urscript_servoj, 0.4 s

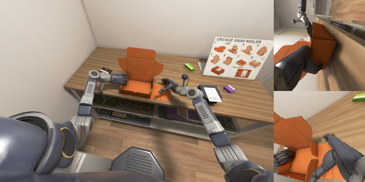R joints 44 38 -68 78 73 -43 44, 587 -52 73, 0 91 -41, 95 -12 -27, 96, tips 15 -36 106, 21 129 107, 4 130 108, -13 131 104, -30 124 85. L joints 38 35 -28 62 79 -76 -130, 612 219 40, 70 -24 -67, 14 97 -20, 7, tips 13 -36 124, 21 -58 126, 4 -58 126, -12 -60 121, -27 -63 109. Torso joints 561. Base. Head 12 53. Camera 107 15 614, 59 12 -80, 20 -98 0
servoj([0.7722, 0.6687, -1.1791, 1.3559, 1.2657, -0.7444, 0.7675]) # right
rq_move(0) # right
set_thumb([0.015, -0.036, 0.106]) # right
set_index([0.021, 0.129, 0.107]) # right
set_middle([0.004, 0.130, 0.108]) # right
set_ring([-0.013, 0.131, 0.104]) # right
set_little([-0.030, 0.124, 0.085]) # right
servoj([0.6591, 0.6170, -0.4814, 1.0886, 1.3741, -1.3178, -2.2742]) # left
rq_move(236) # left
set_thumb([0.013, -0.036, 0.124]) # left
set_index([0.021, -0.058, 0.126]) # left
set_middle([0.004, -0.058, 0.126]) # left
set_ring([-0.012, -0.060, 0.121]) # left
set_little([-0.027, -0.063, 0.109]) # left
set_torso([0.561])
set_base([0.000, 0.000, 0.0000])
set_head([0.2022, 0.9210])

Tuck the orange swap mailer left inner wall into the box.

servoj([0.7667, 0.6708, -1.1774, 1.3479, 1.2695, -0.7419, 0.7643]) # right
set_ring([-0.012, 0.132, 0.104]) # right
set_little([-0.030, 0.125, 0.084]) # right
servoj([0.6577, 0.6244, -0.5165, 1.0249, 1.4031, -1.2830, -2.3367]) # left
rq_move(255) # left
set_thumb([0.013, -0.043, 0.122]) # left
set_index([0.021, -0.056, 0.125]) # left
set_middle([0.005, -0.054, 0.125]) # left
set_little([-0.027, -0.062, 0.109]) # left
set_base([0.000, 0.000, 0.0003])
